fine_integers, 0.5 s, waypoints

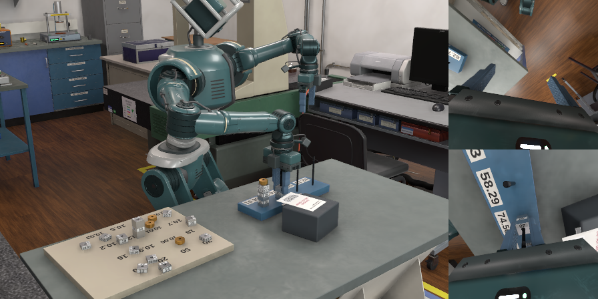R 428 -266 59, 0 0 -100, 91 -41 0, 24. L 381 169 209, 0 0 -100, 0 100 0, 110. Base. Camera 879 -1665 678, -39 86 -32, 91 41 -1
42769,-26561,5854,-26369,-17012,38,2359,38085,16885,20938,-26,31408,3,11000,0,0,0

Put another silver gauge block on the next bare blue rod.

42670,-26580,5854,-26369,-17012,38,3559,38098,16884,20925,-26,31412,4,11000,-5,-12,-1
